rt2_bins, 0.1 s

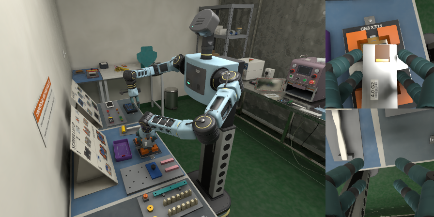R 395 -310 145, -9 2 -100, -15 -99 0, 42, tips 19 -29 131, 19 29 131, -19 29 131, -19 -29 131. L 423 -9 65, -11 -51 -85, -98 19 1, 48, tips 19 32 131, 19 -32 131, -19 -34 131, -19 34 131. Base. Camera 685 845 708, -36 -82 -45, -92 40 -1

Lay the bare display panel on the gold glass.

0 128 128 128 128 128 128 159 128 128 128 128 128 128 128 128 128 128 128 128 129 126 125 128 128 134 147 128 128 128 128 128 128 128 128 128 128 128 128 128 128 128
